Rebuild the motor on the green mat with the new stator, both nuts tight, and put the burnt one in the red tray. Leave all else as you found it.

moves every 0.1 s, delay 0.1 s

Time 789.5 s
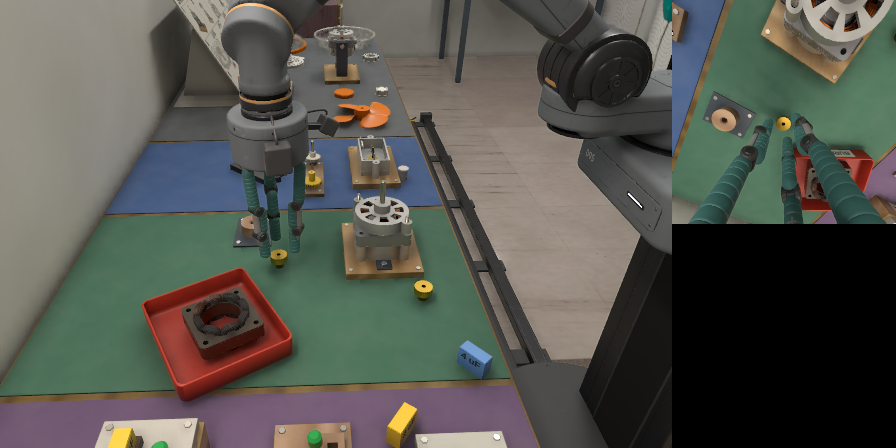C534 R476609403500600500597500475034e525502408

hold
R499507500
R499513501
R499515500
R499511500
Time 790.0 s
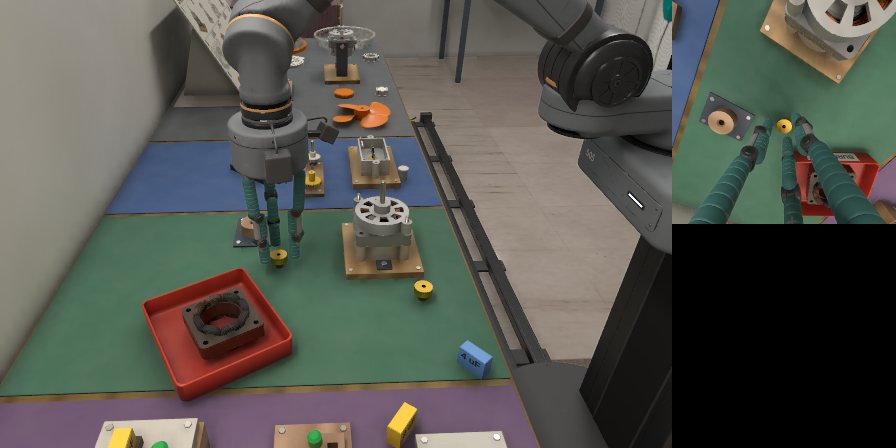C534 R476612403500600500597500475034e524504408

R501506500
hold
hold
R499499500500500500484
hold
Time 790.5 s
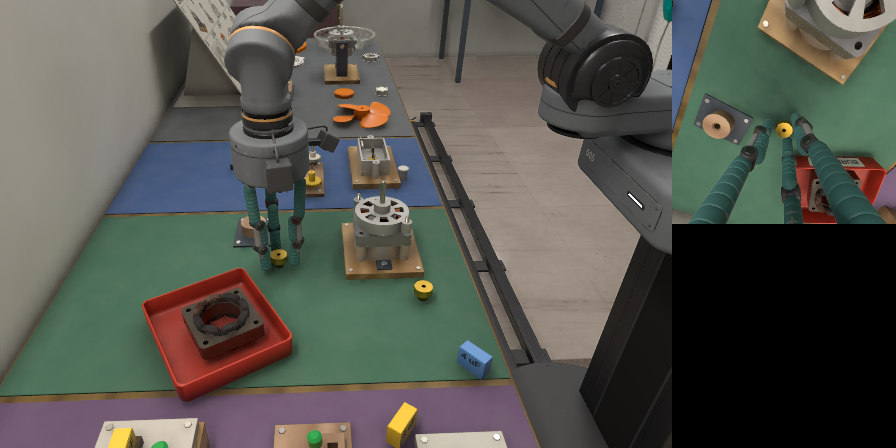C534 R476615403500600500597500474034e523505408

R500500500
hold
hold
hold
hold
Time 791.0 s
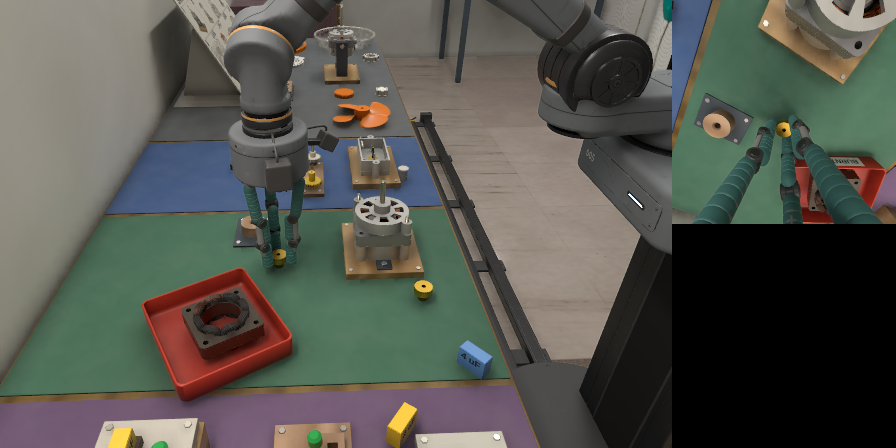C534 R476614403500600500597500474024e523505408

hold
hold
hold
R500491500500498500500
R501481500500495500500
R504470503500488500500
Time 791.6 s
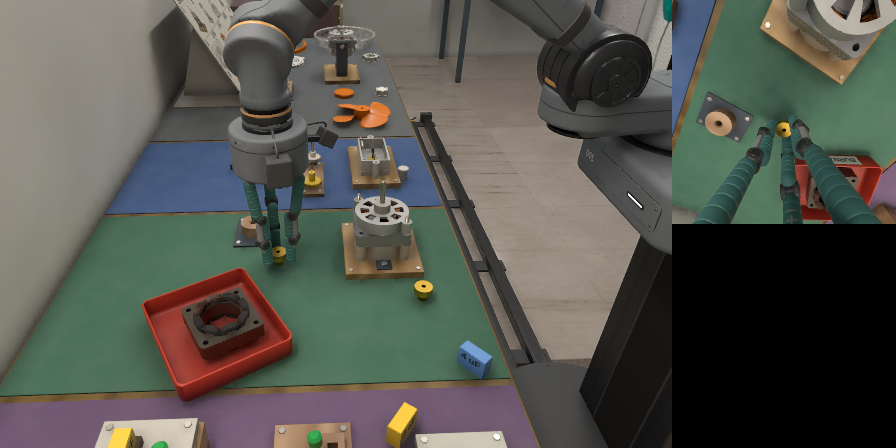C534 R476612403500600500597500477024e523504408

R510463506500481500500
R521461512500472500500
R531463517500464499500
R538467520500458499500
R542473522501455499500
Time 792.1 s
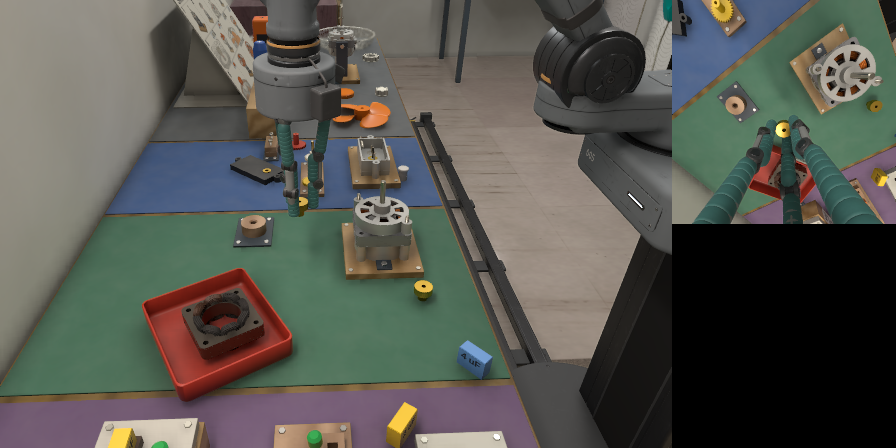C534 R486593409499600500597501526024e536492413

R543481523501457499500e539480515
R540488522501462498500
R528502515501470498500
R516515509500478499500
R506518503500487499500
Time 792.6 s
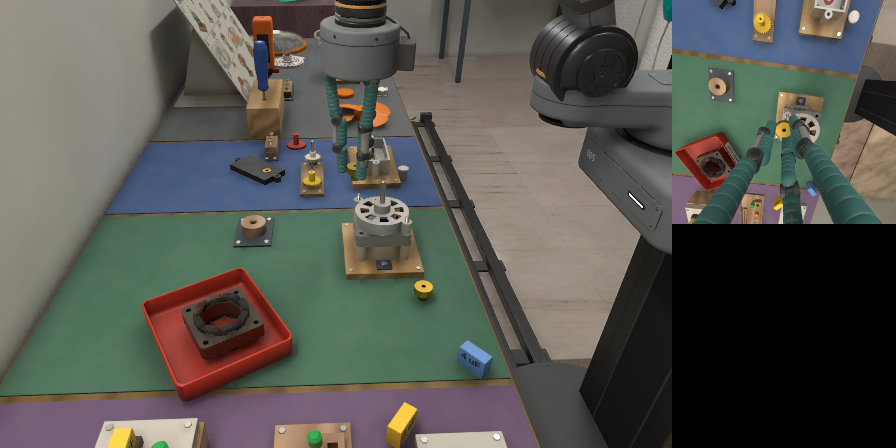C534 R505586418499600500561500579024e555482422

R501514501
R500507499500499500500
hold
hold
hold
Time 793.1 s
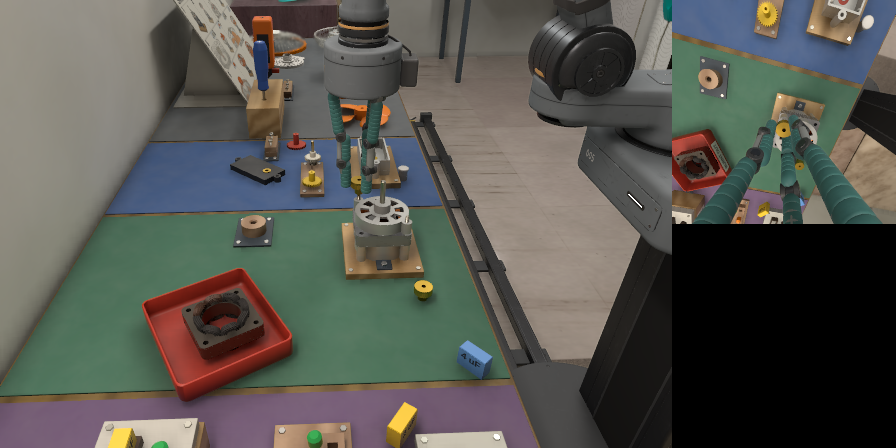C534 R506592419500600500552500586024e553482422

hold
R500501501500497500500
R500503501500494500500
R500504501500494500500
R500504500500496500500
R501504500500498500500
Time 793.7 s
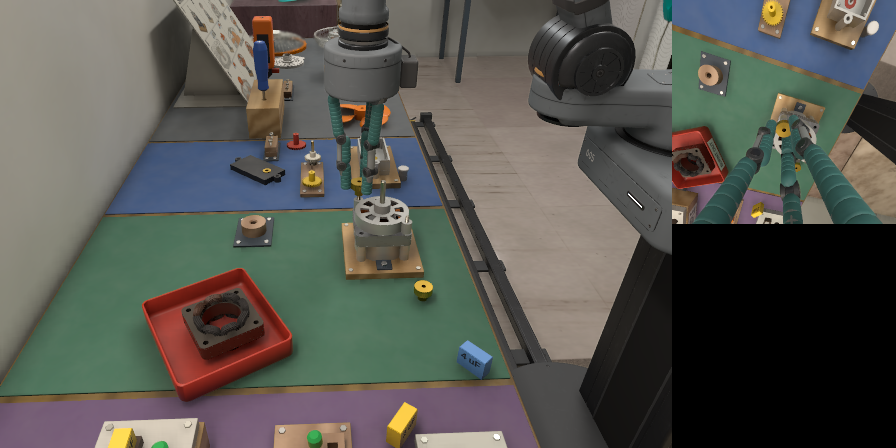C534 R506593419500600500547500588024e553483423

R501504500
R500503500
hold
hold
R500502500500523500500
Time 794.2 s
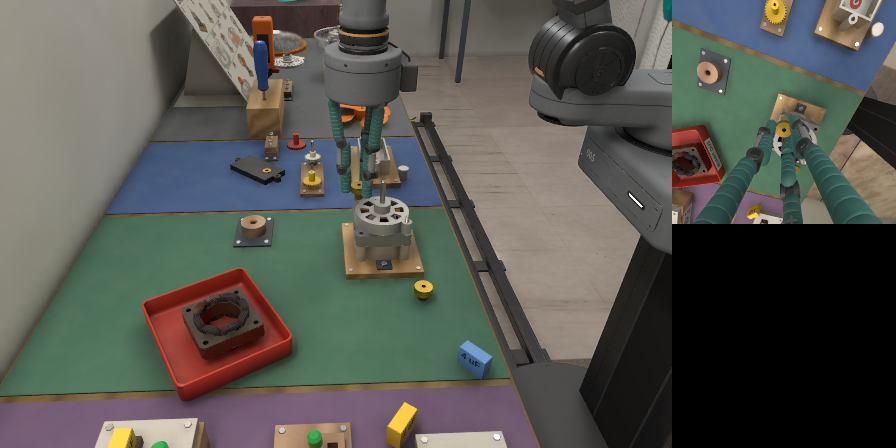C534 R506594419500600500544500590024e552483423

R500502500500546500500
R500502500500556500500
R500502501500557500500
R500502501500557500500
R500502501499556500500
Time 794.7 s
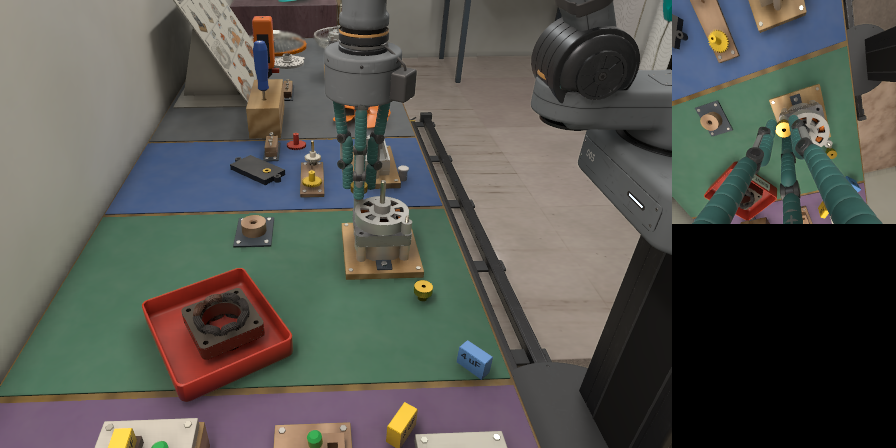C534 R506594419500600500593500536024e552483420

R500502501499556500500
R500502500500557500500
R500502500500557500500
R500502501500556500500
R500502501500556500500
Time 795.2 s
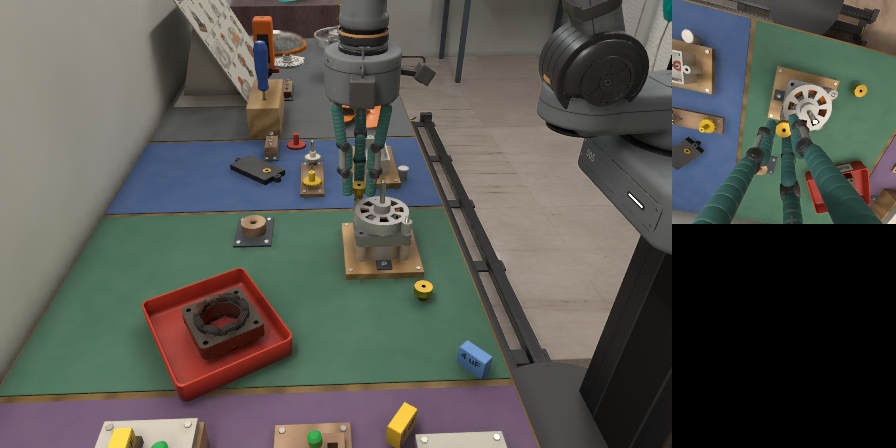C534 R506594419500600500578500437024e552483417

R500502501499556500500
R500502501499557500500
R500502501500557500500
R500502501500556500500
R500502501500556500500
